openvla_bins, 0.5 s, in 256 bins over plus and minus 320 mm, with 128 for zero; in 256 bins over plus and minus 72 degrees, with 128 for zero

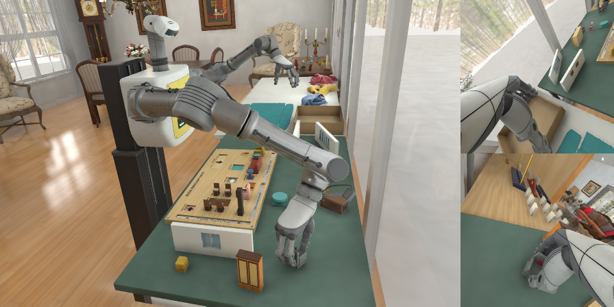R 167 256 784, 8 91 40, -77 31 -56, 30, tips 15 27 134, 25 74 135, 7 74 135, -11 44 68. L 285 -369 1648, 8 91 41, -71 -24 66, 104, tips 9 10 133, 25 -112 135, 7 -113 135, -11 -113 131. Base. Camera 596, -8 -91 -41

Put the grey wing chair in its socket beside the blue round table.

113 92 151 127 116 123 38 128 128 128 128 128 128 128 128 128 128 128 126 128 128 128 128 128 128 255 128 128 128 128 128 128 128 128 128 128 128 128 128 128 128
